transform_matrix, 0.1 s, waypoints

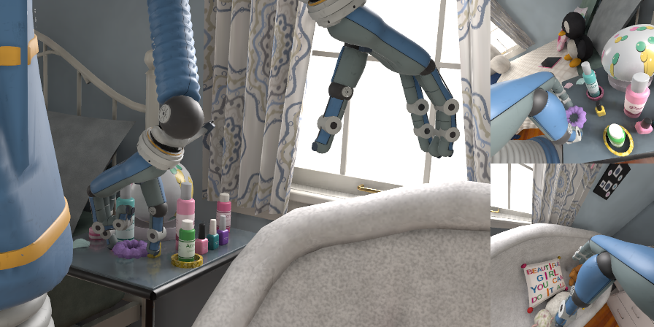R 667 94 353, 0 0 -100, 100 0 0, 154, tips 26 -17 196, 37 167 199, 7 168 200, -22 168 194. L 324 511 61, 10 8 -99, 82 -56 4, 42, tips 26 -28 198, 26 -121 200, 11 -70 116, -18 -65 104. Camera 156 -1088 585, 24 95 -22, 97 -23 5
right matrix: 0.000 1.000 -0.002 0.667 1.000 0.000 -0.001 0.094 -0.001 -0.002 -1.000 0.353; gripper: 0.154; thumb: 0.026 -0.017 0.196; index: 0.037 0.167 0.199; middle: 0.007 0.168 0.200; ring: -0.022 0.168 0.194
left matrix: 0.557 0.825 0.100 0.324 0.822 -0.564 0.079 0.511 0.122 0.038 -0.992 0.061; gripper: 0.042; thumb: 0.026 -0.028 0.198; index: 0.026 -0.121 0.200; middle: 0.011 -0.070 0.116; ring: -0.018 -0.065 0.104

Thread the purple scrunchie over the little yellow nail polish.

right matrix: 0.000 1.000 0.000 0.667 1.000 0.000 0.000 0.094 0.000 0.000 -1.000 0.352
left matrix: 0.264 0.962 0.068 0.338 0.957 -0.270 0.105 0.528 0.119 0.037 -0.992 0.099; gripper: 0.040; thumb: 0.026 -0.029 0.198; index: 0.027 -0.118 0.200; middle: 0.011 -0.070 0.117; ring: -0.018 -0.065 0.103
